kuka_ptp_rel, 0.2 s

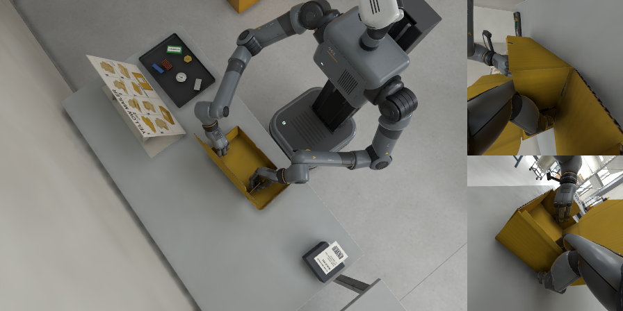R joints 39 34 -34 85 76 -70 -64, 622 -101 22, 21 2 -98, -5 100 1, 14, tips 16 35 121, 25 64 123, 6 65 123, -14 65 120. L joints 6 27 -25 112 28 -48 -67, 595 136 27, 75 15 -64, -14 99 8, 0, tips 16 -34 123, 24 -48 124, 6 -49 124, -13 -48 120. Torso joints 613. Base. Camera 792 249 1511, -13 -18 -97, -81 58 0

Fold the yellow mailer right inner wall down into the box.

R: PTP_REL {A1 -0.01, A2 0.01, A3 0.04, A4 -0.07, A5 0.07, A6 0.00, A7 -0.10}
R: GRIP(0.0)
R: SET_index({index_x -0.3, index_y -3.2, index_z -0.6})
R: SET_middle({middle_x 0.0, middle_y -2.7, middle_z -0.7})
R: SET_ring({ring_x 0.1, ring_y -1.1, ring_z 0.0})
L: PTP_REL {A1 0.06, A2 -0.01, A3 -0.03, A4 -0.06, A5 -0.02, A6 -0.01, A7 0.01}
SET_base({forward 0.0, left 0.0, turn_left -0.05})
